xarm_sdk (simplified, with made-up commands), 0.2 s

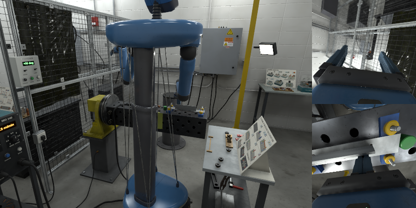R 476 17 210, 0 0 -100, -24 97 0, 5. L 346 676 670, 46 78 -42, -86 50 0, 94. Base. Camera -1107 -709 791, 81 50 -31, 53 -85 1
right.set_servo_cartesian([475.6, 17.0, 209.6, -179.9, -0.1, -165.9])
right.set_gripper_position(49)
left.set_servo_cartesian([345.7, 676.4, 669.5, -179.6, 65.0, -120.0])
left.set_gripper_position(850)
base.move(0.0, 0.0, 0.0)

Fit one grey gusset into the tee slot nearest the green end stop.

right.set_servo_cartesian([475.7, 17.0, 209.3, -179.8, -0.1, -165.9])
right.set_gripper_position(149)
left.set_servo_cartesian([345.7, 676.3, 669.6, -179.6, 65.0, -120.0])
base.move(0.0, 0.1, 0.0)
